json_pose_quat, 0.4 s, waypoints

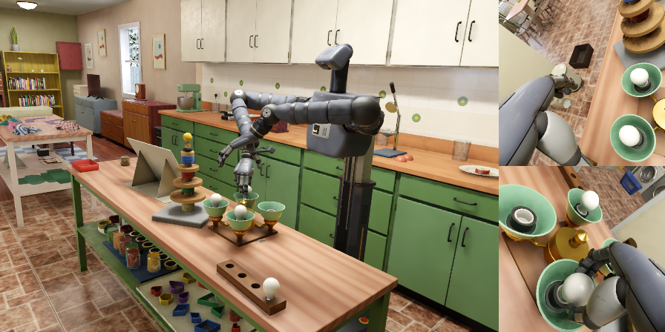R 446 -67 146, -1 0 -100, 68 74 -1, 42, tips 15 18 124, 24 74 125, 7 75 125, -10 40 63, -21 39 57. L 573 142 317, 0 0 -100, -83 56 0, 96, tips 15 22 117, 21 -116 118, 4 -117 119, -12 -117 116, -28 -112 97. Base. Camera 1110 1330 663, -42 -87 -26, -90 43 3
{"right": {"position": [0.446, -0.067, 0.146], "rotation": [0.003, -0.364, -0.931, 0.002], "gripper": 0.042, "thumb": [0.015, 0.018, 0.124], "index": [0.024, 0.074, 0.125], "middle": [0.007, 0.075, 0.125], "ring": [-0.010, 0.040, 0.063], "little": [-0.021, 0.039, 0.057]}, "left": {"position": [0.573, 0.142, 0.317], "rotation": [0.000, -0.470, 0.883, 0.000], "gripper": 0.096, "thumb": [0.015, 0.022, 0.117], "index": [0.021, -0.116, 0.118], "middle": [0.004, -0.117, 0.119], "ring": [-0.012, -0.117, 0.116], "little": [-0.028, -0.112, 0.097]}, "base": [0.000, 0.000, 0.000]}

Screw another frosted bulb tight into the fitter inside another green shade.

{"right": {"position": [0.448, -0.068, 0.146], "rotation": [-0.001, -0.713, -0.701, 0.001], "gripper": 0.027, "thumb": [0.016, 0.028, 0.123], "index": [0.024, 0.068, 0.124], "middle": [0.006, 0.068, 0.124], "ring": [-0.010, 0.041, 0.058], "little": [-0.021, 0.040, 0.053]}, "left": {"position": [0.573, 0.142, 0.316], "thumb": [0.016, 0.022, 0.117], "index": [0.021, -0.117, 0.117], "little": [-0.028, -0.113, 0.095]}, "base": [0.000, 0.000, -0.001]}
